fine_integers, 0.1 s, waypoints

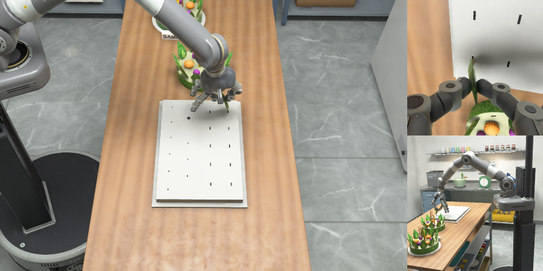R 681 -297 109, 25 12 -96, -90 39 -19, 3, tips 0 -16 175, 30 105 172, 0 10 177, -30 106 171. Base. Camera 183 -1234 1293, 25 55 -80, 92 -40 1
68141,-29710,10936,-15911,23792,-633,286,0,-1601,17539,3034,10513,17154,0,1015,17737,-3034,10554,17090,0,0,0

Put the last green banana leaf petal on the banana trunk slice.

68148,-29714,11820,-16127,23684,-636,10,0,-913,17278,3034,10047,17371,0,34,17294,-3034,9754,17490,-1,-4,0
